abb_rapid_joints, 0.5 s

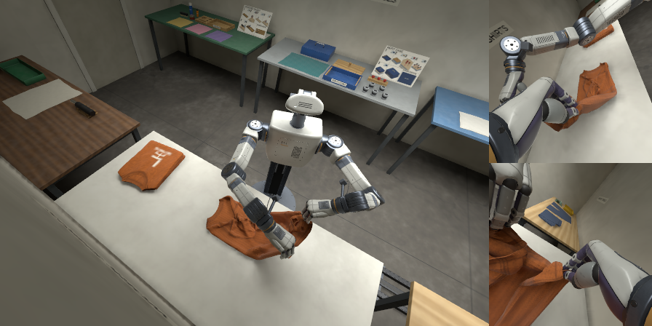R joints 87 9 -46 53 85 -71 -28, 708 29 312, 14 30 -94, 40 85 33, 0, tips 15 39 124, 22 52 126, 2 48 125, -12 47 122, -28 49 109. L joints 81 36 -45 91 106 -88 -26, 532 99 308, 2 -18 -98, -11 98 -18, 0, tips 16 -38 125, 21 -53 126, 4 -50 127, -13 -47 121, -28 -49 109. Torso joints 611. Base. Camera 1034 -132 1183, -63 -9 -77, -22 97 7
T_ROB_R: MoveAbsJ [86.8,9.1,-46.1,52.7,85.0,-71.0,-28.2], vmax, fine, tool0;
T_ROB_R: g_MoveTo 0.0;
T_ROB_R: Set_thumb [15.2,38.6,124.0];
T_ROB_R: Set_index [22.2,51.6,126.1];
T_ROB_R: Set_middle [2.0,47.9,125.2];
T_ROB_R: Set_ring [-12.3,47.1,121.7];
T_ROB_R: Set_little [-27.7,48.8,109.1];
T_ROB_L: MoveAbsJ [81.2,35.9,-45.3,90.7,106.2,-87.7,-25.9], vmax, fine, tool0;
T_ROB_L: g_MoveTo 0.0;
T_ROB_L: Set_thumb [16.4,-38.2,125.4];
T_ROB_L: Set_index [21.0,-52.7,126.3];
T_ROB_L: Set_middle [3.7,-49.7,126.8];
T_ROB_L: Set_ring [-12.6,-46.8,121.4];
T_ROB_L: Set_little [-27.6,-48.5,108.8];
Set_torso [610.7];
Set_base [0.0,0.0,0.0];

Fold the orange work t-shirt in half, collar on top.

T_ROB_R: MoveAbsJ [80.8,19.6,-41.8,66.5,87.7,-71.5,-26.5], vmax, fine, tool0;
T_ROB_R: Set_thumb [20.0,75.4,103.5];
T_ROB_R: Set_index [18.1,26.5,113.7];
T_ROB_R: Set_middle [5.2,37.7,119.4];
T_ROB_R: Set_ring [-12.3,48.0,121.8];
T_ROB_R: Set_little [-27.5,49.1,109.1];
T_ROB_L: MoveAbsJ [82.4,30.6,-48.6,95.6,103.6,-82.3,-18.1], vmax, fine, tool0;
T_ROB_L: Set_thumb [20.3,-80.7,102.3];
T_ROB_L: Set_index [18.5,-27.6,114.4];
T_ROB_L: Set_middle [4.9,-36.2,119.2];
T_ROB_L: Set_ring [-12.6,-47.1,121.7];
T_ROB_L: Set_little [-27.6,-48.4,108.7];
Set_torso [611.8];
Set_base [0.1,0.2,0.0];
